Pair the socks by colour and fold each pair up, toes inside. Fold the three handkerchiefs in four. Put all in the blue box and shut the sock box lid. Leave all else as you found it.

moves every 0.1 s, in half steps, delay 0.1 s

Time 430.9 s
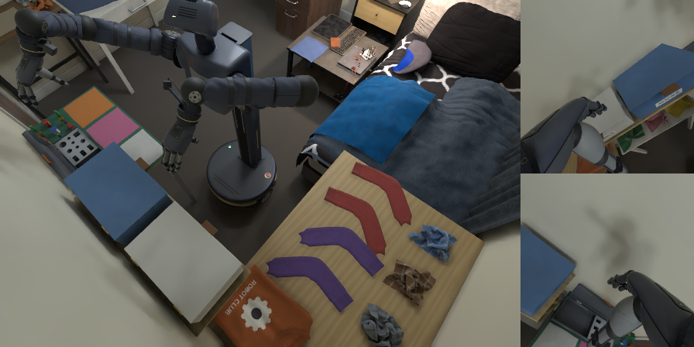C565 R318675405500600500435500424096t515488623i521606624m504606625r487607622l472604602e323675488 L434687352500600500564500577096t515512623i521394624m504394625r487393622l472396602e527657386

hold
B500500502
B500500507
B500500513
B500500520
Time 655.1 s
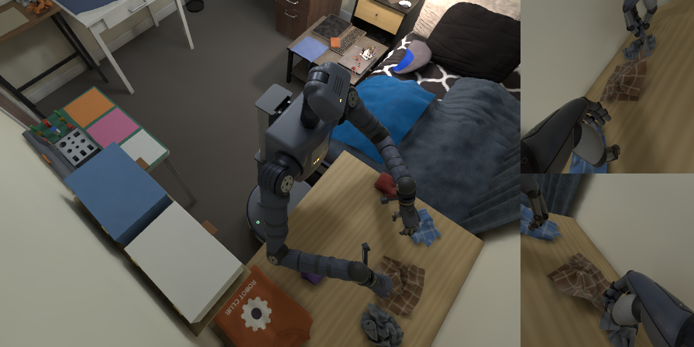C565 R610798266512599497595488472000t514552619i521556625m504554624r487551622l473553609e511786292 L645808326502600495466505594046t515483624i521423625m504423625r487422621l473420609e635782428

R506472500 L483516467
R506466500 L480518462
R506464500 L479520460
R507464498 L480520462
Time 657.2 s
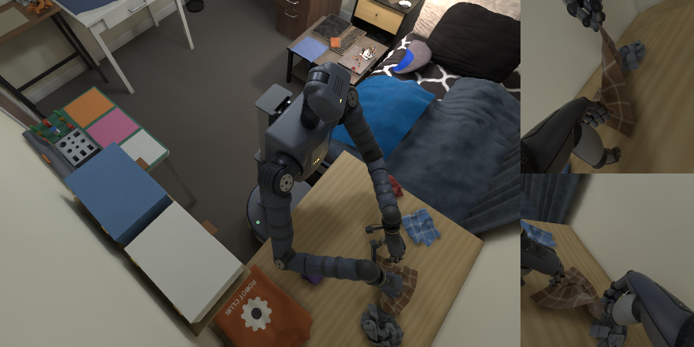C565 R612785266511599497595488472000t514552619i521556625m504554624r487551622l473553609e517781288 L630820300502600497466504594052t515487624i521420625m504420625r487419621l472417609e623785405

L487534475
L493536486
L498532496e497502497
L500528500
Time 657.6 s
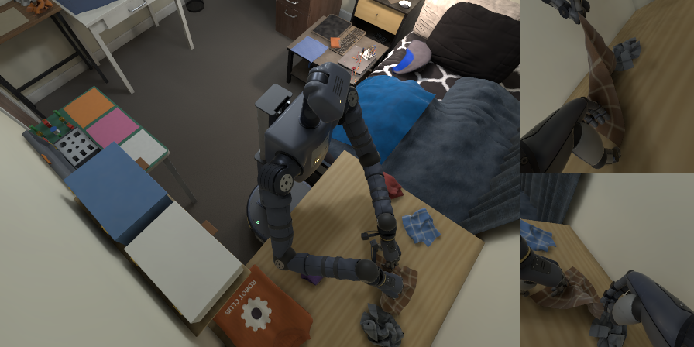C565 R612785266511599497595488472000t514552619i521556625m504554624r487551622l473553609e517781288 L627827296502600497466503594052t515487624i521420625m504420625r487419621l472417609e619785400

L502522501t500499500r500503500l500503500
L499514502t500495500i500503500m500501500r500506500l500506500
L499510502t501489500i500505500m500503500
L500510500497500500500t502485499i500507500
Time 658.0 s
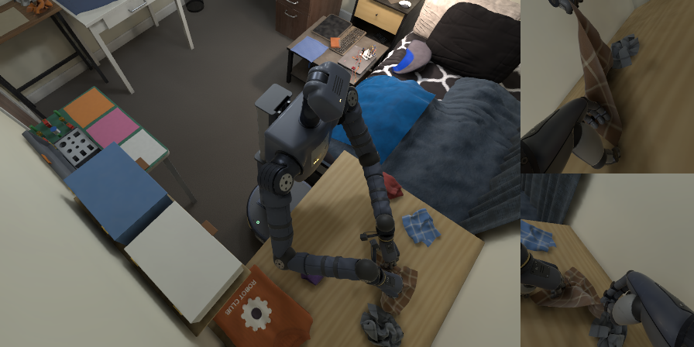C565 R612784266512599497595488472000t514552619i521556625m504554624r487551622l473553609e517781288 L627829296502600497466504594051t514487624i521421625m504420625r487423621l472422609e619785400

L502510501496500499500t502485498i500506499m500504499r500502500l500502500
Lt502486498i500505499m500504499r500503500l500503500
L502510501497500497500t501489498i500505499m500505499r500504500l500504500
Lm500504500r500504500l500504500
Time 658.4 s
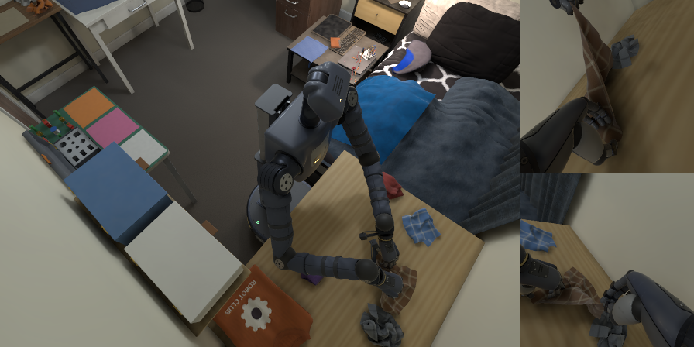C565 R612785266512599497595488472000t514552619i521556625m504554624r487551622l473553609e517781288 L627830296502600495466505594032t515474623i521429624m504425624r487427621l472425609e619786401

Lt501494499i500504500m500504500r500504500l500504500
L503506500496500499500i500503500l500503500
L502506501t500496500i500503500m500503500r500503500l500503500
Lt500496500i500503500m500503500r500503500l500503500
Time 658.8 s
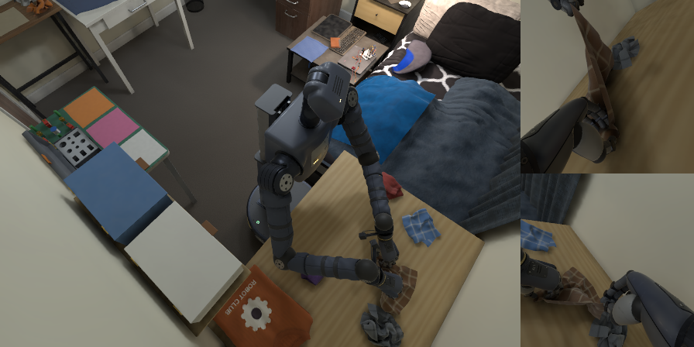C565 R612785266511599497595488472000t514552619i521556625m504554624r487551622l473553609e517781288 L627830295503600493466508594021t516467622i521433624m504430624r487432621l472430609e619787402

L502506501498498499500t500496500i500503500
Lt500496500i500503500m500503500r500503500l500503500
L502506501497500500500t500496500i500503500r500503500l500503500
L502506501496500499500i500503500m500503500r500503500l500503500
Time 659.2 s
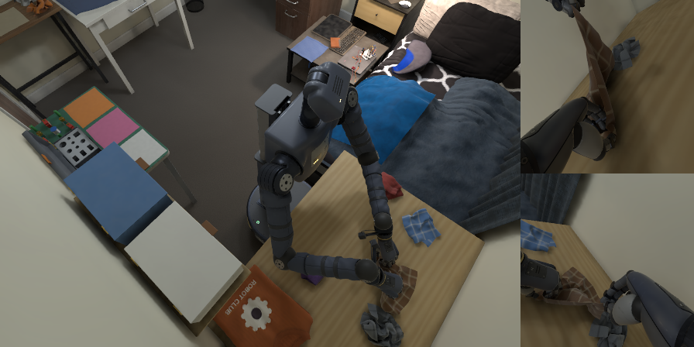C565 R612785266512599497595488472000t514552619i521556625m504554624r487551622l473553609e517781288 L627830295504600492466509594014t515464622i521436624m504434624r487435621l472433609e619787403

Lt501496500i500503500m500503500r500503500l500503500
L502506501498500499500t501497499i500503499m500503500r500503500l500503500
L502506501498500499500t500497499i500503499m500503500r500503500
Lt500497500i500503500l501502500
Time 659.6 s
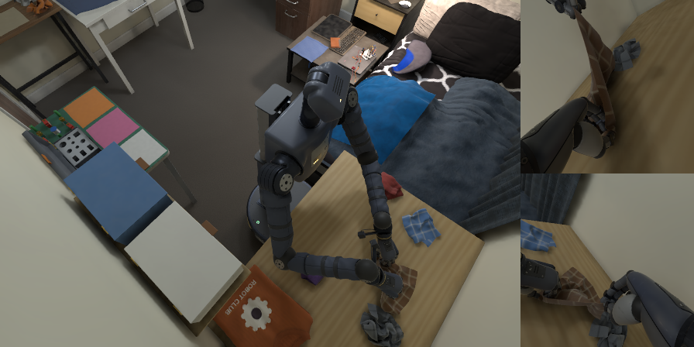C565 R612785266511599497595488472000t514552619i521556625m504554624r487551622l473553609e517781288 L627830295504599489466512593006t516459621i521440624m504438624r487440621l472437609e618788404

Lt500498500
Lt500498500i500503500m500502500r500502500l500502500
Lt500498499i500503499r500503500l500503500
Lm500503499
Lt500498500
Li499502500m500502500
hold
Lt500497499i500503499r500501500l500501500
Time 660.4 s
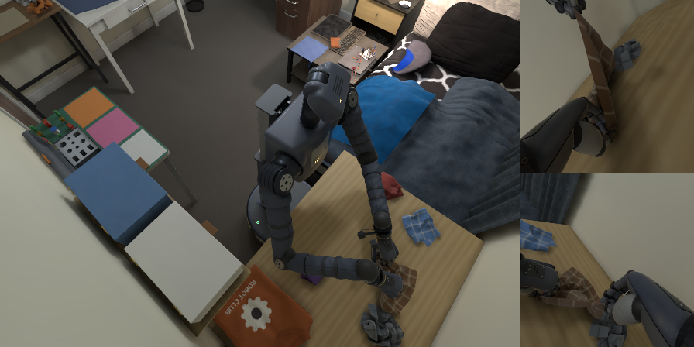C565 R612785266511599497595488472000t514552619i521556625m504554624r487551622l473553609e517781288 L627830295504599489466512593001t516457621i521442624m504440624r487443621l473441609e618788404

Li500504499m500503499r500502500
Lt501488495i500509497m500505498l500501500
Lt503478489i499514494m500508497l500501500
hold
Lt503477488i499515494m501508497l500501500
L502496501r500501500l500501500
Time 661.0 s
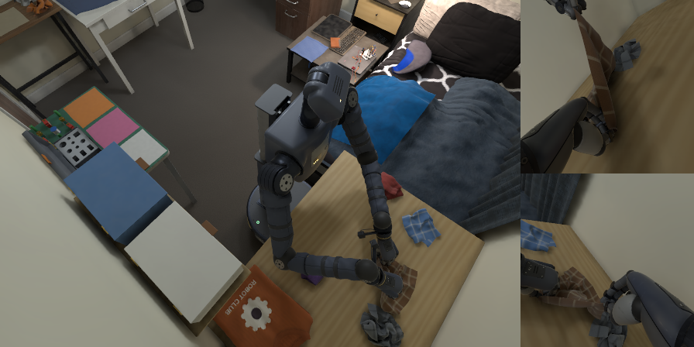C565 R612785266512599497595488472000t514552619i521556625m504554624r487551622l473553609e517781288 L627830295505599489466512593000t516456621i520442624m504443624r487445621l472443609e618788404

R500498500 L503486503500500500500l500501500
R500496500498500499500 L505472504t503477488i499517493m500506498r500501500l500501500
R500494500 L506464505498500499500r500501500l500501500
R502492501500500497500 L507458504t503477488m500505498l500501500
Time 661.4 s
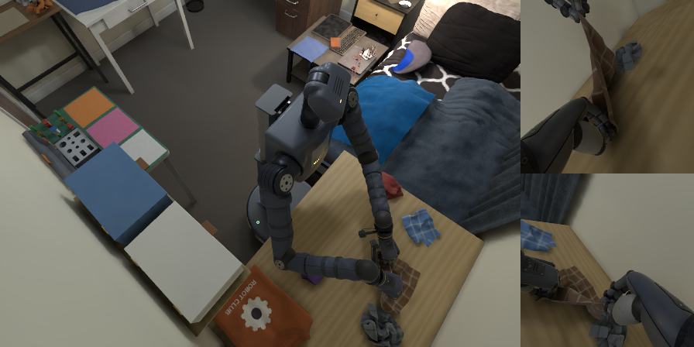C565 R612784266512599496595487472000t514552619i521556625m504554624r487551622l473553609e517781288 L628826296505599488466513593000t516455621i520442625m504446623r487446621l472444609e620787405

R503492500 L509454505i500518493r500501500l500501500
R504490498500498497500 L513452506497500500500
R504490498498498496500 L515450507496498499500
R506486500498498496500 L518446510496496499500t503476488m500505498r500501500l500501500
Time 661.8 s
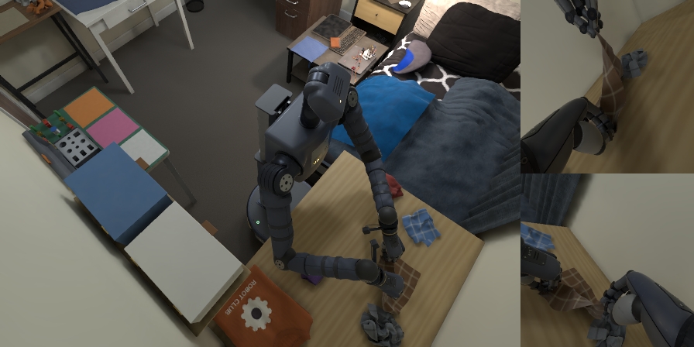C565 R613783266514599496595486473000t514552619i521556625m504554624r487551622l473553609e518781288 L630817297505599487466514593000t517455621i521442625m504447623r487447621l472445609e622786405

R506486500498498496500 L524446512496496499500
R507484498500500494500 L528446513497498497500i498518493
R510484498500500494500 L531446513497498497500m501506498r500501500l500501500
R513482498498498496500 L535444514494496498500t503476487i499519492e528480511
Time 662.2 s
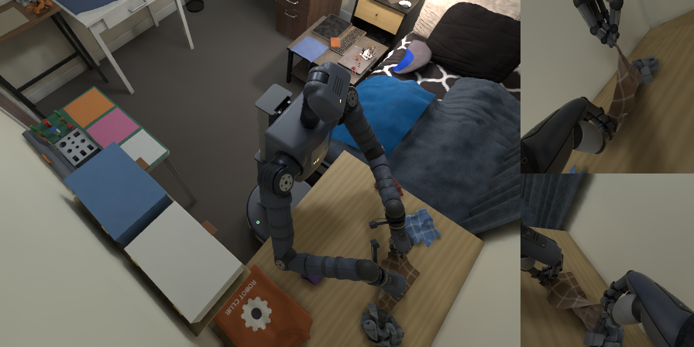C565 R615779265518598495595481474000t514552619i521556625m504554624r487551622l473553609e519780287 L636804300507598484464518592000t515454622i520442625m504447623r487448621l472446609e628783407

R513482498498498496500 L535442514494496498500i501519492r500501500
R511480499500498494500 L535444514496496499500i501520492m500507497l500501500
R511480499498498493500 L534444513496496499500r500501500
R511480496498498493500 L531444510494496498500
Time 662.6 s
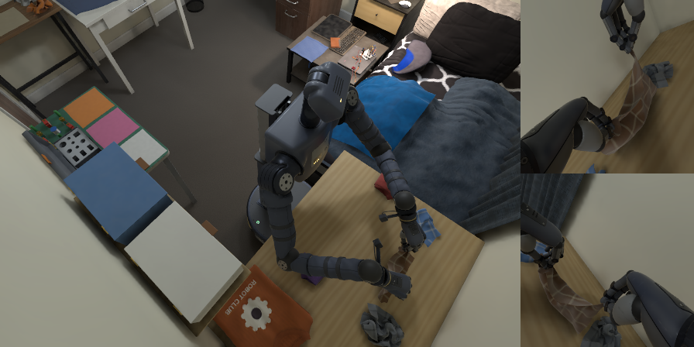C565 R617775265521598495594478475000t514552619i521556625m504554624r487551622l473553609e521779287 L643793302509598480462522590000t518449620i523445625m504447624r487449621l472447609e632779409

R511480496498498493500t505517490 L529444509494496498500r500501500
R513480498498498493500 L526446507494498498500t502481490l501501500
R511480499498500493500 L525448505493498496500
R511480499498500493500 L523452504495496496500
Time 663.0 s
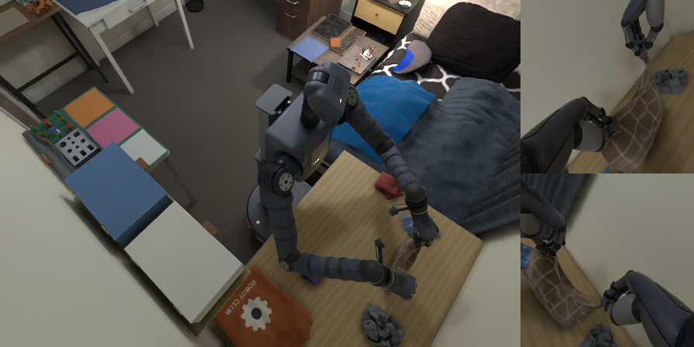C565 R620771264526596494594473477000t514552619i521555625m504554624r487551622l473553609e522778286 L649781304511596476460526588000t517449619i523444626m503447624r487450621l472448609e636775410

R510482498500498494500 L523454504495496496500i496519492m501507497
R510482498500498494500 L521458503494496498500r500501500
R510484498498500493500 L519462503494498498500t502481489i498520491
R508484499 L514466502496498499500i502522491
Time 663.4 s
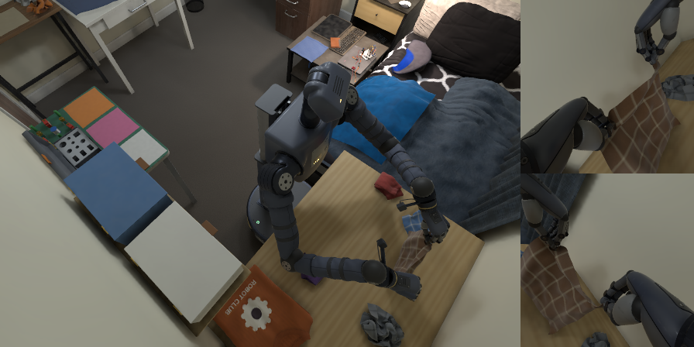C565 R623766264531595493592468478000t514552619i521555625m504554624r487551622l473553609e525777286 L655770305514595472458532585000t517448620i517442626m503448624r487451621l473449609e639771409

R507486498498500496500 L511472502497498497500
R504492498 L508482499
hold
L500498500
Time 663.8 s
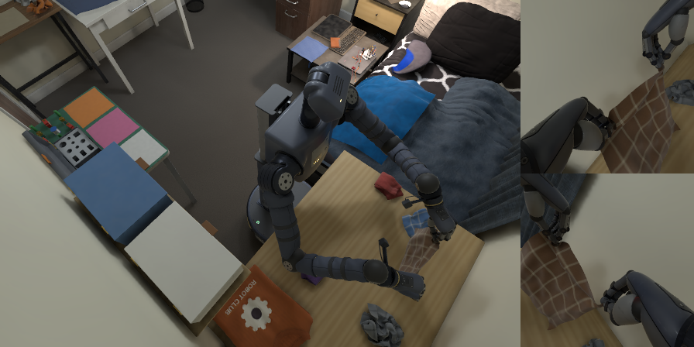C565 R624764263533594492591466478000t514552619i521555625m504554624r487551622l473553609e526777286 L657764305516594470458534584000t517448620i518442626m503448624r487451621l473449609e640770408

hold
hold
hold
hold
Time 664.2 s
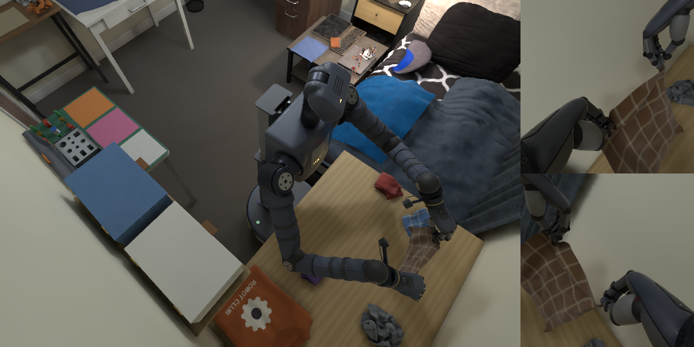C565 R624764263533594492591466478000t514552619i521555625m504554624r487551622l473553609e526777286 L657764305516594470458534584000t517448620i518442626m503448624r487451621l473449609e640769408

hold
hold
hold
hold
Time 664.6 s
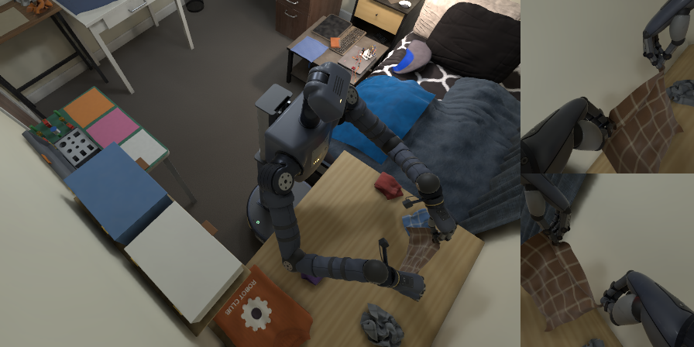C565 R624764263533594492591466478000t514552619i521555625m504554624r487551622l473553609e526777286 L657764305516594470458534584000t517448620i518442626m503448624r487451621l473449609e640769408

hold
hold
hold
hold
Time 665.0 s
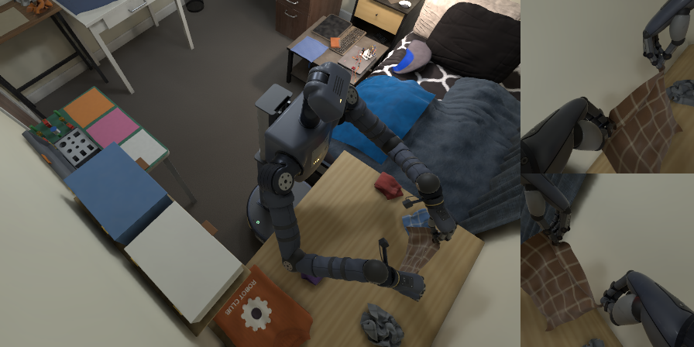C565 R624764263533594492591466478000t514552619i521555625m504554624r487551622l473553609e526777286 L657764305516594470458534584000t517448620i518442626m503448624r487451621l473449609e640769408

hold
hold
hold
hold
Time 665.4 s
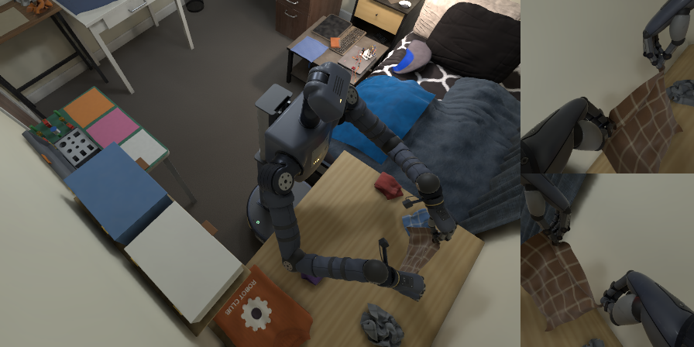C565 R624764263533594492591466478000t514552619i521555625m504554624r487551622l473553609e526777286 L657764305516594470458534584000t517448620i518442626m503448624r487451621l473449609e640769408

R509500492 L509510492500498500500
R517502486502500501500 L516518485500496500500
R521506481 L520526480502494501500
R523506480500500503500 L520528480502492501500
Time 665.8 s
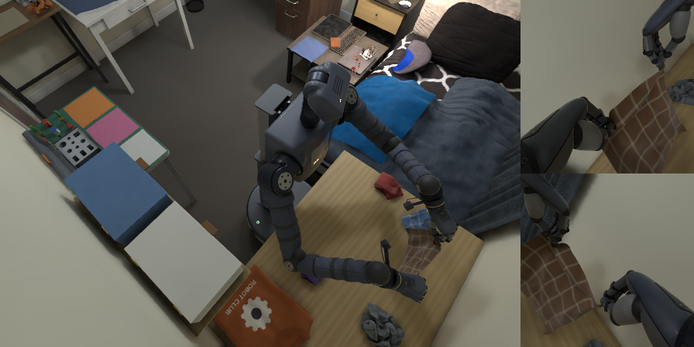C565 R627764261533594493592466478000t514552619i521555625m504554624r487551622l473553609e528775285 L659767303516594471456533583000t517448620i518442626m503448624r487451621l473449609e639770407

R518506482 L518530482502492501500
R516506485499502502500 L514530483502492501500
R513510488 L513530488502490501500
R508512491500502503500 L508530491502490501500
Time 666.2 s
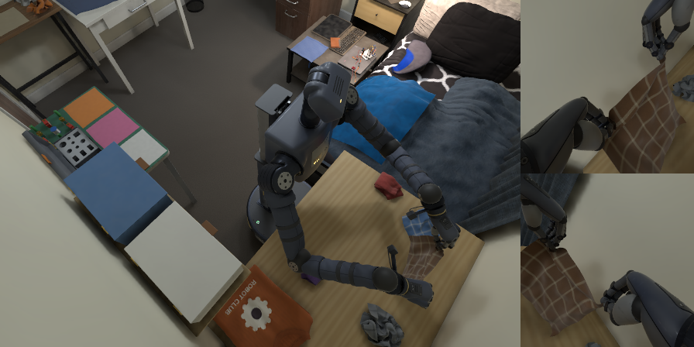C565 R631766257531595492592468478000t514552619i521555625m504554624r487551622l473553609e531773285 L663774299517595473450531581000t517448620i518442626m503448624r487451621l473449609e637771404

R498514499502502504500 L500528497502494501500
R489514509502502504500 L492524506504496501500
R476518522500502503500 L480522517504498501500
R464522530502502504500 L468522525503500503500e497516521
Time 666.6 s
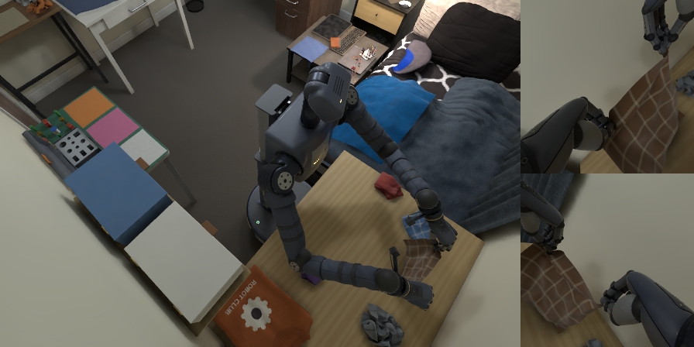C565 R630769257528596493593471476000t514552619i521556625m504554624r487551622l473553609e531774285 L663779298517596476447529579000t517448620i518442626m503448624r487451621l473449609e636772403

R453526536500504506500 L461522533505500504500
R450526539500504506500 L456522536506500502500
R450528539502502507500 L457524534506500502500
R454528535502502507500 L460526531506502505500
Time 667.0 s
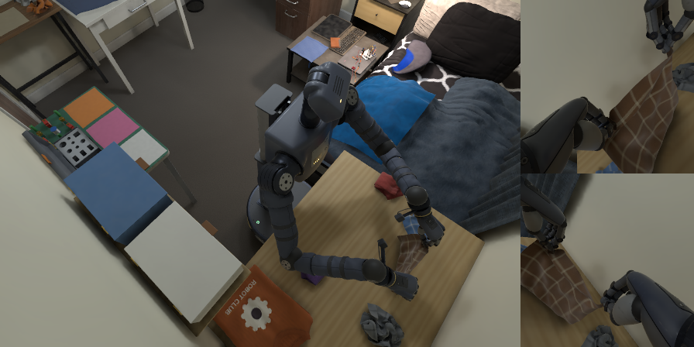C565 R620775266525597493593474474000t514552619i521556625m504554624r487551622l473553609e520781288 L654785306515597479446525580000t517448620i518442626m503448624r487451621l473449609e634778410

R459530533502502507500e466524518 L462528528506502505500
R460530531503502508500 L462528528507502504500
R460532531503502508500 L464530530507502504500
R461532530502502507500 L465530528506502505500
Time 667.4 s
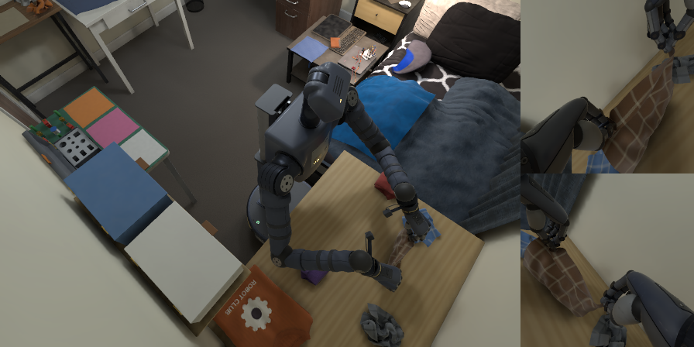C565 R611781272520598494594479472000t514552619i521556625m504554624r487551622l473553609e514784291 L646790312512598483446521582000t517448620i518442626m503448624r487451621l473449609e632781414

R463532531502502507500 L464530527506502505500
R464532530502502507500 L464530527506502502500
R464532527502502507500 L467530527506502502500
R465530528503502505500 L471530525506502502500
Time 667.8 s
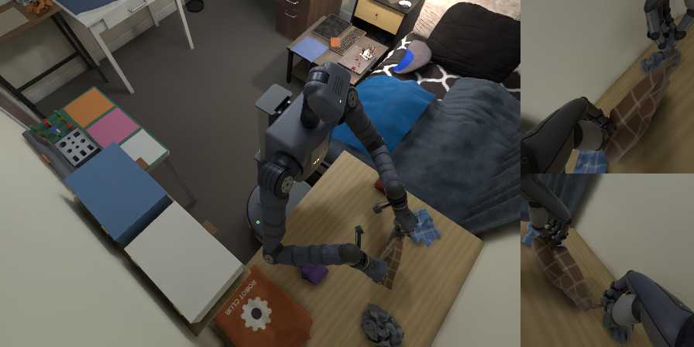C565 R602789280515599495594484470000t514552619i521556625m504554624r487551622l473553609e503788296 L637798319509599488447515584000t517448620i519442626m503448624r487451621l473449609e628786420

R467530527503502505500 L471530525505502504500
R468530525502502507500 L470528522505502504500
R471528525502502507500 L472526521506502502500
R472528523502502507500 L475526520506502502500e496506517
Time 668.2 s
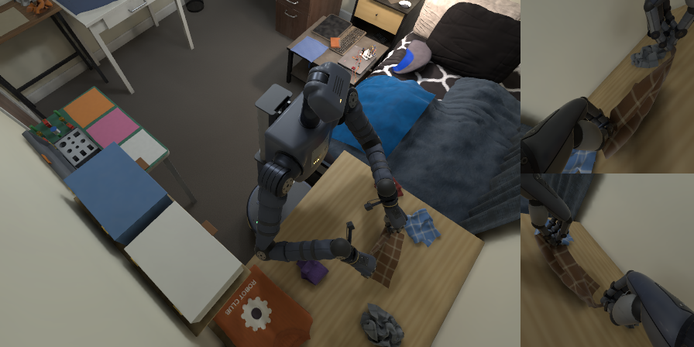C565 R594796286510599496594489468000t514552619i521556625m504554624r487551622l473553609e496790299 L631804324506599491448511585000t517448620i519442626m503448624r487451621l473449609e625790424

R475526520 L477524520505502504500
R476524519502502504500 L479524519503502503500
R477522517502502504500 L479522516503502503500
R480522514 L481518513
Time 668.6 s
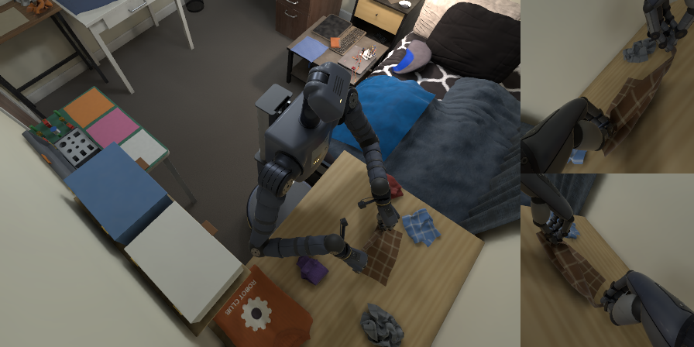C565 R589801290507600498594492466000t514552619i521556625m504554624r487551622l473553609e491791302 L626809328504600494449508586000t517448620i519442626m503448624r487451621l473449609e624791427

R484518513500500503500 L484516513504500501500
R487514512502500504500 L488514511
R492508506 L495508506502502501500
hold
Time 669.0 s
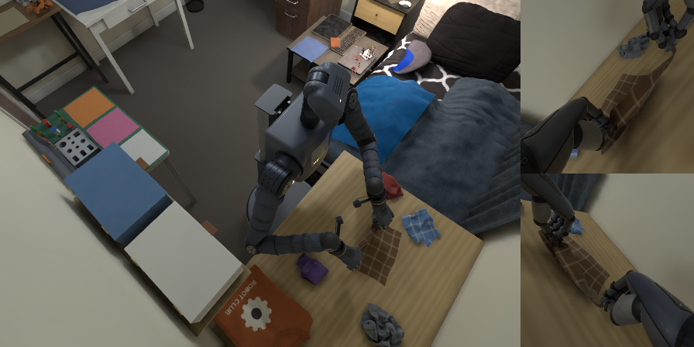C565 R585805293505600498594495466000t514552619i521556625m504554624r487551622l473553609e487791305 L622813331503600496450505586000t517448620i519442626m503448624r487451621l473449609e622792429

R500500500 L500500500500500500500
hold
hold
R508500497 L506498500
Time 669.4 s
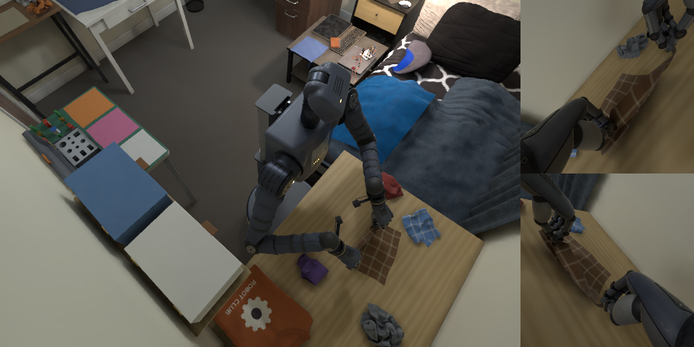C565 R585806293505600498594495466000t514552619i521556625m504554624r487551622l473553609e487791305 L622813331503600496450505587000t517448620i519442626m503448624r487451621l473449609e622792429

R518500492 L510498498502498501500
R526500488499498502500 L514500496
R530500484500496503500 L514498496
R533500483502496501500 L515498495502498501500
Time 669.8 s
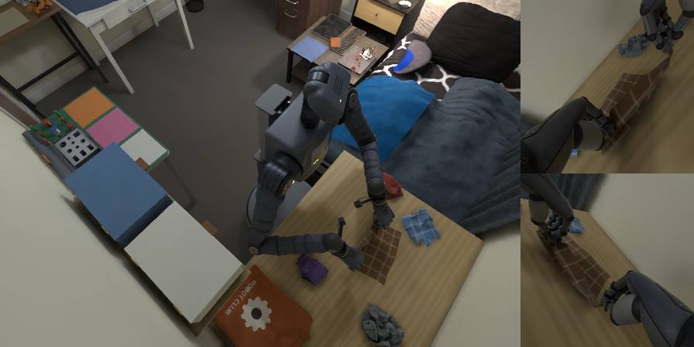C565 R588806291504600498594495467000t514552619i521556625m504554624r487551622l473553609e491792304 L624813330502600497450504586000t517448620i519442626m503448624r487451621l473449609e623792429

R536498483502496501500 L518498494
R538498480500496503500 L519498493502498501500
R541500480500494503500 L522500493503496500500
R542500478502494501500 L523500491
